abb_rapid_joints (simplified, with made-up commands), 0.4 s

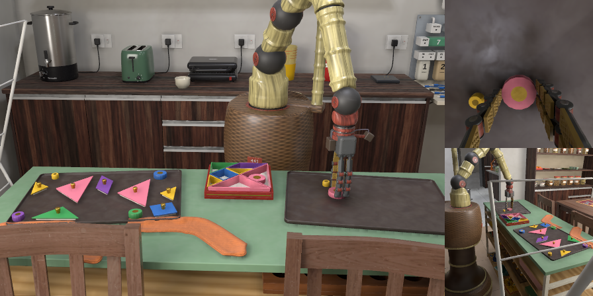R joints -39 36 8 107 0 29 101, 463 356 35, 0 0 -100, 88 47 0, 55. Torso joints 215. Base. Camera 1829 484 675, -87 -33 -36, -35 94 0
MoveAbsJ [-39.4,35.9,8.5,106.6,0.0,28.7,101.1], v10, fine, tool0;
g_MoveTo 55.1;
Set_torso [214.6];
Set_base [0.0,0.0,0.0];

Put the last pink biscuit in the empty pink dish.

MoveAbsJ [-36.2,29.6,7.3,109.5,0.1,33.3,97.9], v200, fine, tool0;
g_MoveTo 54.1;
Set_base [-0.1,0.1,0.0];
